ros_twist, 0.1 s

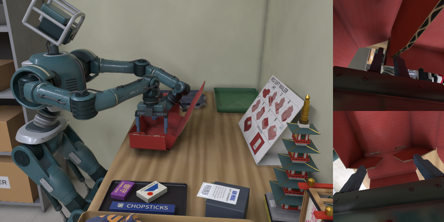R 507 -107 95, 1 0 -100, 100 3 1, 108. L 460 135 59, -67 -3 -74, 3 -100 2, 24. Base. Camera 808 -1247 617, -19 92 -35, 98 20 -1

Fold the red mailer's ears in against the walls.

right_twist: {linear: {x: 0.000, y: 0.000, z: 0.000}, angular: {x: 0.00, y: 0.00, z: 0.00}}
right_gripper: {position: 0.108}
left_twist: {linear: {x: 0.027, y: 0.050, z: 0.138}, angular: {x: -0.27, y: -0.84, z: 0.06}}
left_gripper: {position: 0.027}
cmd_vel: {linear: {x: 0.000, y: 0.000}, angular: {z: 0.00}}
